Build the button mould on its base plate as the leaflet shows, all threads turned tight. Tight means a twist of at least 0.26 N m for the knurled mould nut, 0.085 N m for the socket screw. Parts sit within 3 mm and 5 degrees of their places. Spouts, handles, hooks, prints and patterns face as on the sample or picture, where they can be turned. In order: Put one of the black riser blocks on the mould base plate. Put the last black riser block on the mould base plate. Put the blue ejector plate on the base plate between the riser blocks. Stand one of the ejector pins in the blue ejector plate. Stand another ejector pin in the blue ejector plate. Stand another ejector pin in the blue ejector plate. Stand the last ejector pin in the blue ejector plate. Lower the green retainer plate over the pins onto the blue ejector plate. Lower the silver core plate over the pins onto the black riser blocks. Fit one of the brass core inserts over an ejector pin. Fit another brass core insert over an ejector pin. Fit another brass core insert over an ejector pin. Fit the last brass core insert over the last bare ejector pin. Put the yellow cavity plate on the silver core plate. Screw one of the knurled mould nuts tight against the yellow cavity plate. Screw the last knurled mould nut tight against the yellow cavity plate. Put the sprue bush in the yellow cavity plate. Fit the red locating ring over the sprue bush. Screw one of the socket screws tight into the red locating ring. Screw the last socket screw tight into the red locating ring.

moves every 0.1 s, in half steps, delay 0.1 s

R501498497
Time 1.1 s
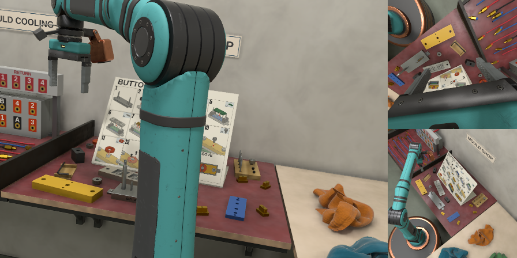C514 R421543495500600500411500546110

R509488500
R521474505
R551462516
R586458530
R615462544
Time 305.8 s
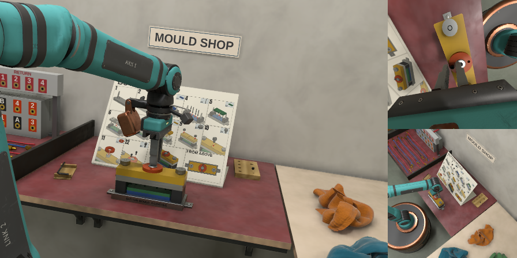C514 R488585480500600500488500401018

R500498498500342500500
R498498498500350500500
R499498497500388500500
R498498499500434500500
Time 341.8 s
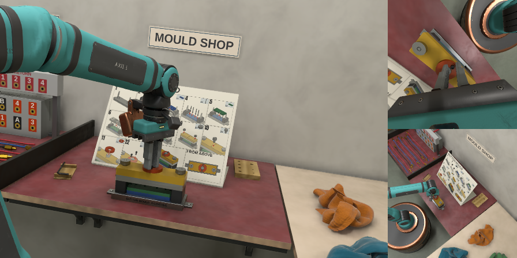C514 R486585470500600500446500416018

R499498498500342500500
R499498498500342500500
R500498498500342500500
R500498498500350500500
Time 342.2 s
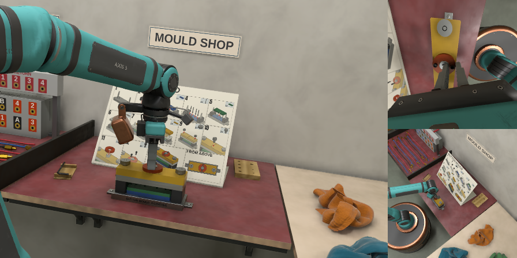C514 R486585470500600500526500403018

R499498497500390500500
R498498499500434500500
hold
hold
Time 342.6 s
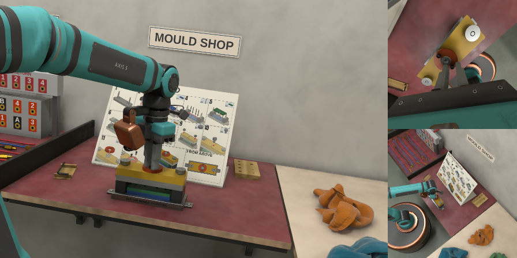C514 R486585470500600500575500434018

hold
hold
R499498498500500500482
hold
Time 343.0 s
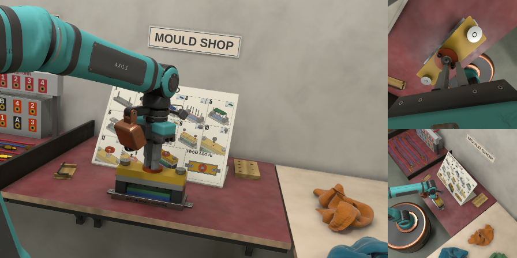C514 R486585470500600500576500435009

hold
hold
R499498498500508500500
R499498498500546500500
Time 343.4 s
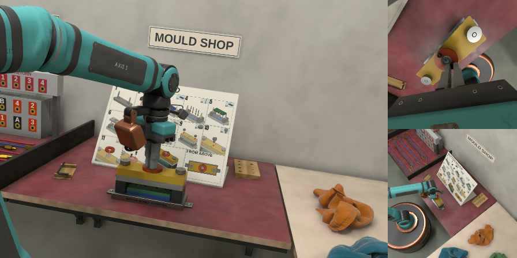C514 R486585470500600500575500434008

R499498498500592500500
R499498499500630500500
R498498499500648500500
R498498499500654500500
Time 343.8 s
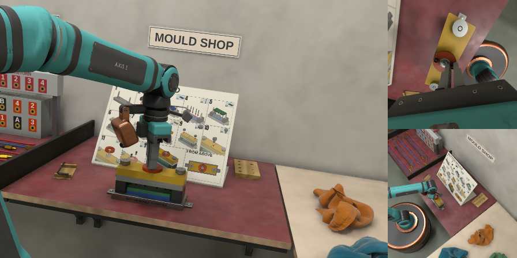C514 R486585470500600500530500405008

R499498497500656500500
R498498498502658500500
R498498498502658500500
R499498498502658499500
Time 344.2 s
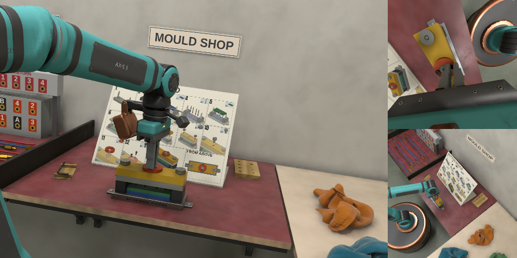C514 R486585470500600500459500409008

R499498498500658500500
R499498499500658500500
R498498499500658500500
R498498499500658500500
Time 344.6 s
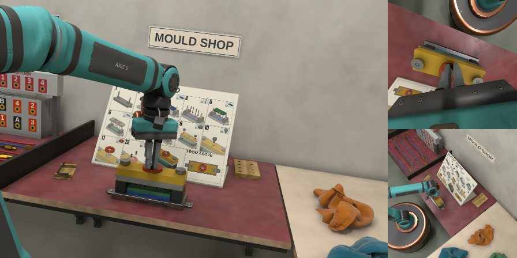C514 R486585470500600500405500469008

R498498500500658498500
R500498500500658498500
R500498498500658500500
R499498498500658500500
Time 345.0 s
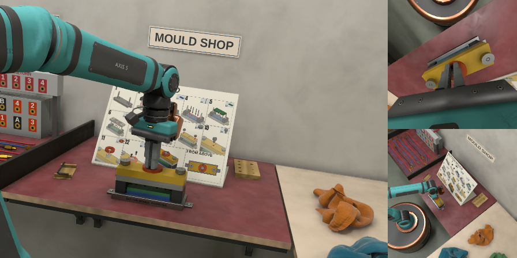C514 R486585470500600500419500559008

R499498498500658500500
R499498499500656500500
R498498499500656500500
R501498498500658500500
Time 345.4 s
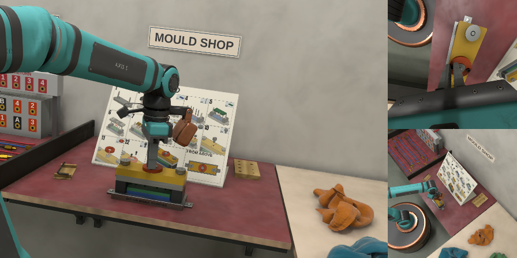C514 R486585470500600500489500599008

R500498498500658500500
R500498498500658500500
R499498498500658500500
R499498498500658500500
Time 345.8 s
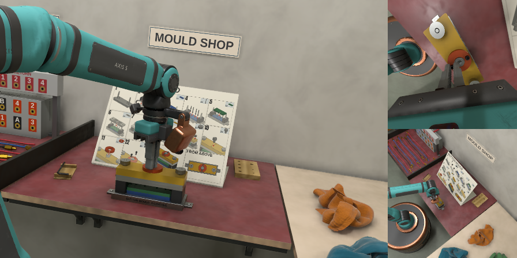C514 R486585470500600500558500582008

R499498498500658500500
R498498499500658500500
R499498497500650500500
R498498498500612500500
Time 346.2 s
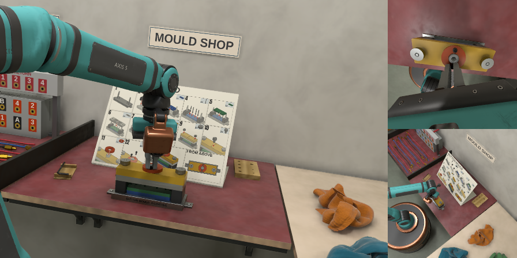C514 R486585470500600500599500512008

hold
hold
hold
hold
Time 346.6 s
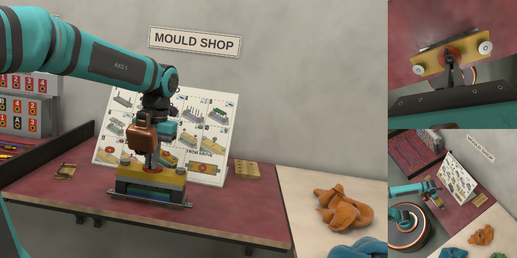C514 R486585470500600500597500474008

hold
R499498498500500500510
hold
hold
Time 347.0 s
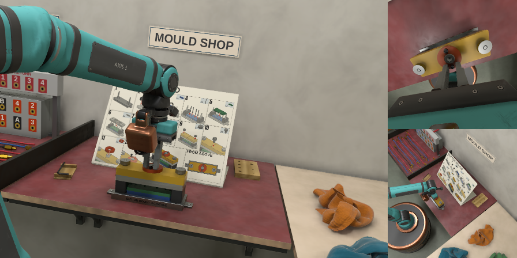C514 R486585470500600500596500473018

hold
R499498498500492500500
R499496498500454500500
R499496498500408500500
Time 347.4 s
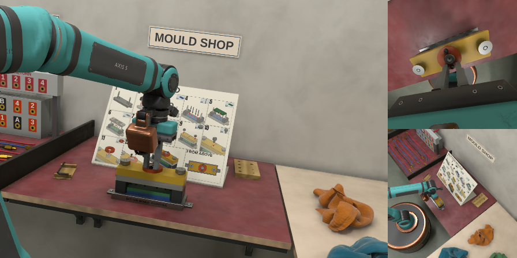C514 R486585470500600500597500475018

R500498498500372500500
R498498498500352500500
R498498498500346500500
R498498499500342500500
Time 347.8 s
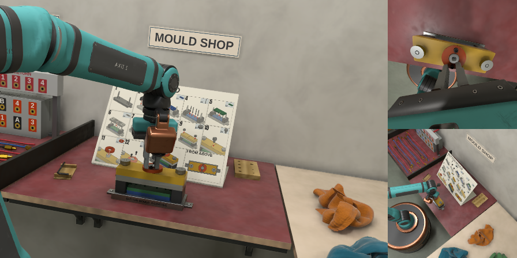C514 R486585470500600500593500538018

R498498499500342500500
R498498499500342500500
R499498498500342500500
R499498498500342500500
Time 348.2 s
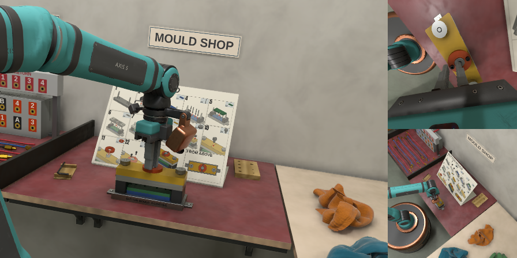C514 R486585470500600500534500594018

R500498498500342500500
R500498498502342500500
R498498498502342500500
R499498497502344501500
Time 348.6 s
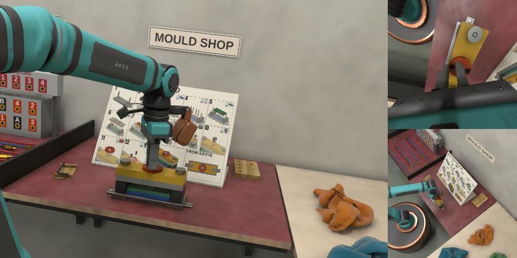C514 R486585470500600500453500588018

R499498497500344500500
R499498499500342500500
R499498498500342500500
R499498498500342500500
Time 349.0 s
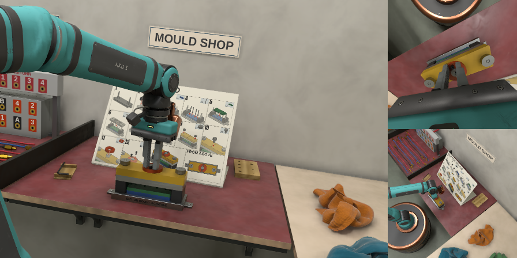C514 R486585470500600500401500515018

R500498498500342500500
R500498498500342500500
R501498498500342500500
R500498500500342500500
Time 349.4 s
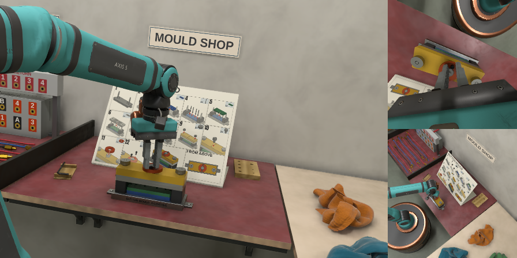C514 R486585470500600500416500445018

R498498499500342500500
R499498498498342501500
R499498498498342501500
R499498498500342500500
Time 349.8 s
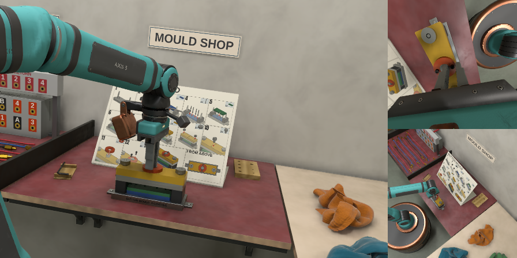C514 R486585470500600500485500401018

R500498498500342500500
R498498498500350500500
R499498497500390500500
R498498499500434500500
